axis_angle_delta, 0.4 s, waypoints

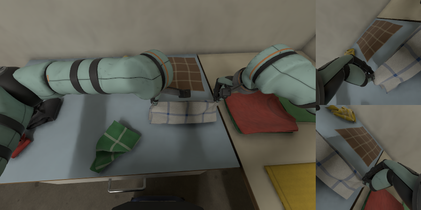R 497 -205 217, -13 -1 -99, 99 6 -13, 0, tips 13 38 102, 18 44 105, 3 43 104. L 485 9 218, -12 -1 -99, -99 -6 12, 0, tips 14 -36 103, 18 -47 105, 4 -44 103. Base. Head 0 38. Camera 228 -1 567, 58 0 -82, 0 -100 0

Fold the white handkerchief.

right position: 2.1 0.2 -1.4; rotation: -0.13 0.98 -0.12 3.7; thumb: 0.4 2.5 -1.5; index: -0.2 -2.0 -1.0; middle: 0.1 -0.9 -0.5
left position: 2.1 0.1 -1.4; rotation: -0.11 0.99 0.00 4.1; gripper: 0.1; thumb: 0.3 -2.6 -1.5; index: -0.2 1.9 -1.0; middle: 0.0 0.6 -0.4
base: 0.0 0.0 0.0
head: 0.1 0.0
